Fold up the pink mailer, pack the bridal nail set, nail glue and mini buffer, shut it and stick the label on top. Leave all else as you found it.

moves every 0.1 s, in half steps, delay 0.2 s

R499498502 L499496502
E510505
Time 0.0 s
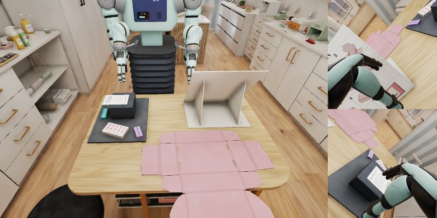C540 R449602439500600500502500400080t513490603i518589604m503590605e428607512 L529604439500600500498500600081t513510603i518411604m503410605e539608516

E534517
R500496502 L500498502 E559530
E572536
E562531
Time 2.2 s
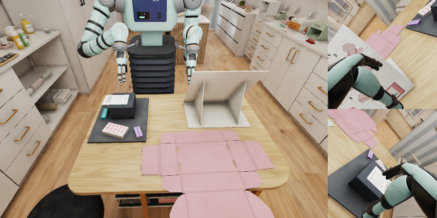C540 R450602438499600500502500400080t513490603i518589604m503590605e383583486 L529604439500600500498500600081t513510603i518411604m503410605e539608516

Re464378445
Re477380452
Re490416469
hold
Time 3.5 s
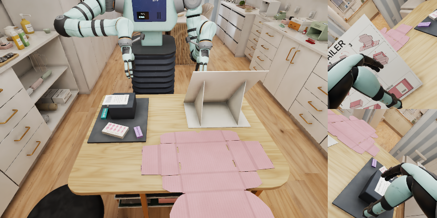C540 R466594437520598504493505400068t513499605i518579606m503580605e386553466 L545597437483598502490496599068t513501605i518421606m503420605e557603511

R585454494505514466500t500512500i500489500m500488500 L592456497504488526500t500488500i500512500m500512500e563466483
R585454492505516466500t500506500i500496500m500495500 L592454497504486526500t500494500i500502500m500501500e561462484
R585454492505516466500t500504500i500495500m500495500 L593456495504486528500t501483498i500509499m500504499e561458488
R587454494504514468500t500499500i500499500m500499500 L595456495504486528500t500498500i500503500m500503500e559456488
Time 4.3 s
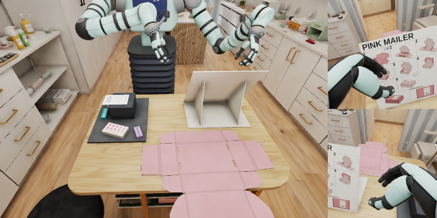C540 R507573432564577502476522405033t513516604i518562605m504563605e414554459 L588578434441581501476481595031t513481604i518439605m503437605e585585505

R544474499501508480500t500499500 L590458497504486526500e540436481
R512488501 L583460496502486522500e534434480
L546474499501492512500e517458487
R494498502 L510490501
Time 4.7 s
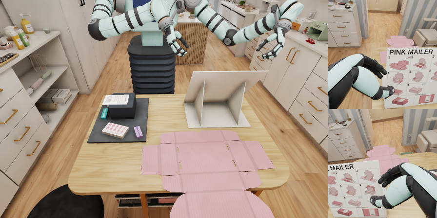C540 R521566431577564498473529408032t513517604i518562605m504562606e423555459 L608568433425566497472472592033t513483604i518438605m503438605e594570502

L496496502500498498500
hold
hold
hold
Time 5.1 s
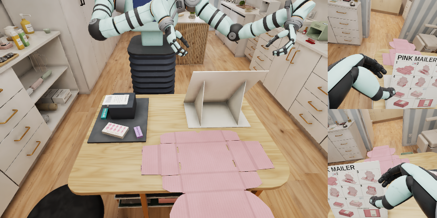C540 R521566431577564498473529408033t513517604i518563605m504563606e423555459 L612566432423564496471471591034t513484604i518438605m503438605e595569501

hold
R496494504
L496494504
R496494504
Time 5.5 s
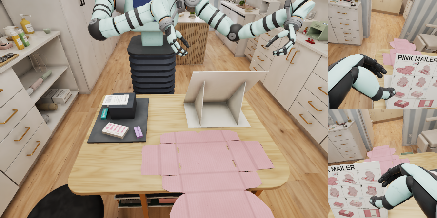C540 R521566431577564498473529408033t513517604i518563605m504563606e423555459 L612566432423564496471471591034t513484604i518438605m503438605e595569501

hold
hold
hold
B508497501
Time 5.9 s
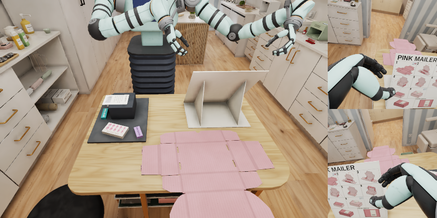C540 R521566431577564498473529408033t513517604i518563605m504563606e423555459 L612566432423564496470471591034t513484604i518438605m503438605e595569501

B522491503
B534487505
B539485506
B536486505
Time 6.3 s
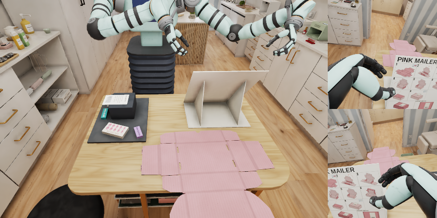C540 R519565425577564498474528408033t513517604i518563605m504563606e420555450 L610565427423564494470471591034t513484604i518438605m503438605e592569493

B525490503
hold
hold
hold
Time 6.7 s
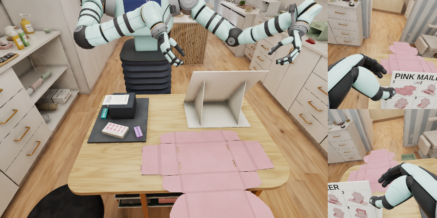C540 R515567409577564500475530408033t513517604i518563605m504563606e417554438 L606567412423564495469470590034t513484604i518438605m503438605e589569484

hold
hold
hold
hold
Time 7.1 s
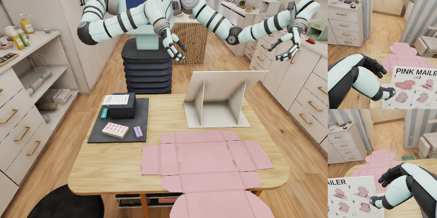C540 R516566414577564499475529407033t513517604i518563605m504563606e417555439 L608566417423564494469471590034t513484604i518438605m503438605e589569484

hold
R501492514500500500500
R501494510
R498500502 L496498502
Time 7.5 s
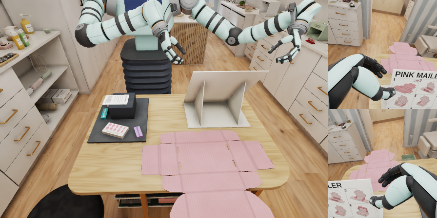C540 R516566412577564500475530408033t513517604i518563605m504563606e417554439 L607566415423564494469471590034t513484604i518438605m503438605e589569484

R494510495e504522502 L494508497e518500522
R494524495e508544503 L496522498e536504546
R498536502e510560501 L498536500e538512546
R500544504e510568501 L500544504500500500500e532518541
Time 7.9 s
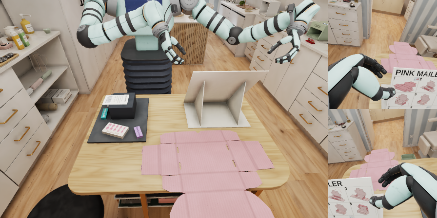C540 R515569412577564500475530408033t513517604i518563605m504563606e418559439 L607569415423564495469470590034t513484604i518438605m503438605e593569489

R500546502e510568499 L500546504e525522532
R498540502e510562497 L498538502e518524522
R496540502e508560497 L498536502e515524515
R498538502e510556497 L498536502e513524513
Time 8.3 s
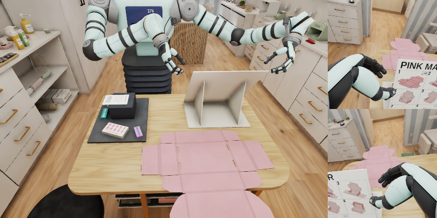C540 R516580412577564500475530408033t513517604i518563605m504563606e419574439 L607580415423564495469470590034t513484604i518438605m503438605e598574497

R498532504e511552493 L498532504e513522511
R498534504500500500500e511554493 L498534504e513524511
R500536502e513558495 L498534504e511524509
R500534502e514560497 L498534502e511522509
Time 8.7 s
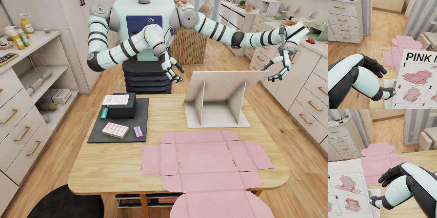C540 R516589412577564500475530408033t513517604i518563605m504563606e421587438 L607589415424564495469470590034t513484604i518438605m503438605e601580500

R498532504e514562497 L498532502e511518509
R496528504e518562498 L498526504e511516509
R498518504e522554498 L497516506e509510509
R498504504498500500500e520536504 Le507498507
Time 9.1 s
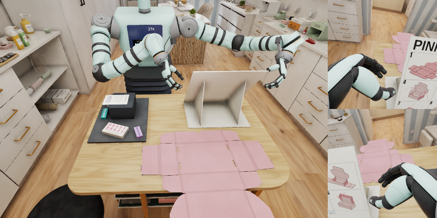C540 R516597412577564500475530408033t513517604i518563605m504563606e424601437 L607597415424564495469470590034t513484604i518438605m503438605e604584503

L498494504
hold
hold
R498500502
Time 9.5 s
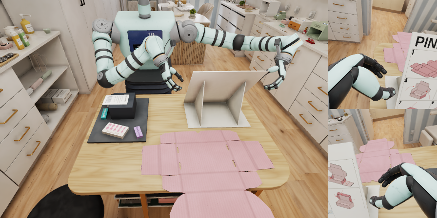C540 R516597412577564500475529408033t513517604i518563605m504563606e427606438 L607597415423564494469470590034t513484604i518438605m503438605e605583504

R502500502t500502500i500499500m500497499 L496502502t500498500i500502500m500502500
R518510504498504502500t500503500m500498499 L478512502496496498500t500497500m500501500
R535522507494508503500t501511498i500493499m500495498 L459522504492492497500t501487498i500508499m500504499
R541520508494508503500t500503500i500497500m500496500 L457520508494492497500t500497500i500503500m500503500
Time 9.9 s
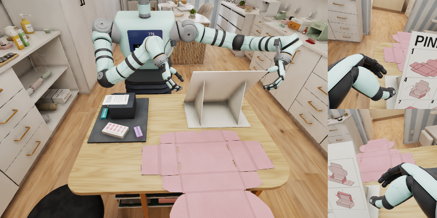C540 R519600412576565497473528408030t513518604i518562605m504561605e428605438 L604600415424565492466472590031t513482604i518439605m503439605e605585506

R539512508t500502500i500496500 L459512506496496498500i500501500m500500501
R534506505t500504500i500497500m500499501 L462504500t500491498i500507499m500504500
R528502503t501516495i500489497m500496498e519478494 L466498499t499501500i500501500m500501500
R514498501t500501500i500498500m500496500e509478491 L478498500500500500500t499498501i500504501m500505500
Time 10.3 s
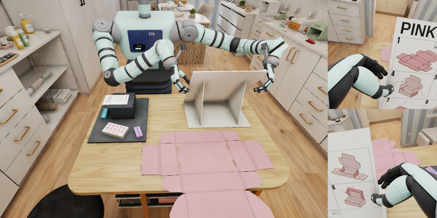C540 R527603413575566494470526408022t513523604i518557605m504557605e436604440 L597603416425565488464475590023t513478604i518443605m503441605e604589511

R502496500t499500501i500498501m500496500 Lt499500502i500502501m500504501
R498496502t499491503i500501502 Li500504500m500504500
Ri500498501m500496501 Lt500496500i500506500m500505500
Ri500495500m500496500 Lt500494500i500506500m500506500
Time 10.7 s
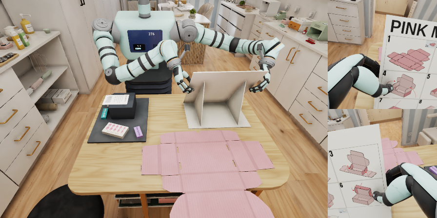C540 R529603413575566494470526408014t513526604i518553605m504553605e437602439 L594603415425565488463475590016t512475605i518448606m504446606e604590512

Rt500498500i500495500m500495500 Lt500494500i500505500m500505500
Ri500494500m500495500 Lt500498500i500507500m500506500
Ri500495500m500495500 Lt500501500i500506500m500506500
Ri500494500m500495500 Lt500502499m500506499
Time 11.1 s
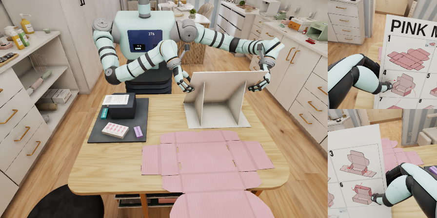C540 R529603413575566494470526408013t512522605i518548606m504548605e437602439 L594603415425565488464475590005t513470605i518454606m504452606e604590512

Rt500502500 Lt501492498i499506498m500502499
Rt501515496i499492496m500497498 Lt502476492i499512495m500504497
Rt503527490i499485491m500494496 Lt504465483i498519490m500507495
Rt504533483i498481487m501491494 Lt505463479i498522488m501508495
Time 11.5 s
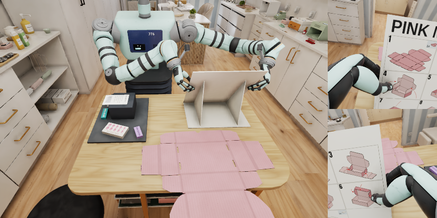C540 R529603413575566494470526408005t513525604i518542605m504543605e437602439 L594603415425565488464475590002t513471605i518458605m504457604e604590512

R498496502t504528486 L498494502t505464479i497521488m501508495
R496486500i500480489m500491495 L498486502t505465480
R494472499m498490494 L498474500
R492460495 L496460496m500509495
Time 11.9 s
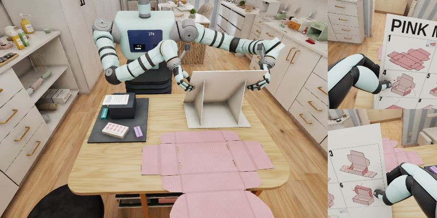C540 R529602413575566494470526408000t513532602i518541604m507542604e437601439 L594602416425565489464474590000t513468604i517459605m505457604e604589511

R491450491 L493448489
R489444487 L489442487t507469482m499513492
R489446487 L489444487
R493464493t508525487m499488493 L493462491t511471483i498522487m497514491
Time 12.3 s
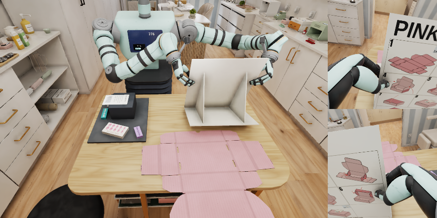C540 R528592411575566494470526408000t510532602i517540604m505543604e439597437 L593592413425565488464475590000t508465603i518458605m508455605e605582509

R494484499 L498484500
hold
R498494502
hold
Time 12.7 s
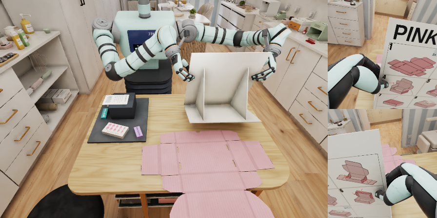C540 R527588409575566494470526408000t510532602i517540604m504543604e439595436 L592588412425565488464475590000t508465603i517458605m503455605e606579507

R492496499 L494494499t513470483i498522488
R468494475t510526487m500487492e473496487 L470492475
R441492446e450496479 L443490446
R428490431 L430488431
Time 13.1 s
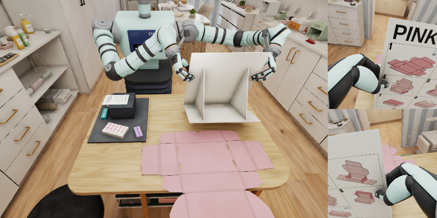C540 R525587407575566494470525408000t510532602i517540604m504543604e437594435 L590587409425565488464475590000t508465603i517458605m503455605e606578505

R426490429 L428488429t514470482m501515490e491494429
R428490433e441488484 L430486431e485506424
R430488435e441484484 L430486433
R428488435e447490489 L428486435
